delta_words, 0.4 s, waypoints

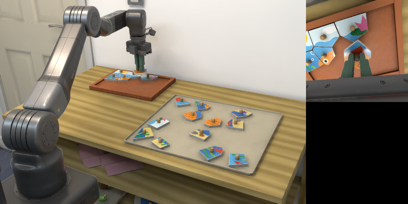R -89 598 1590, 0 100 0, 77 0 -64, 11. Base. Camera 683, -2 44 90, 100 5 0

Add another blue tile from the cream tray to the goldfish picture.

R left 27 down 27 away 24 ccw 12 close 4 B500500500
